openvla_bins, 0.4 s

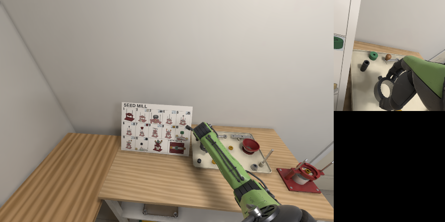R 227 196 804, 0 79 61, 73 -41 54, 52, tips 15 13 124, 24 79 125, 6 80 125, -10 40 59. Base. Camera 1581, 0 -80 -61

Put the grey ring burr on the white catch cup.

113 111 96 127 130 129 99 128 128 128 128 128 128 128 128 128 128 129 126 128 128 128
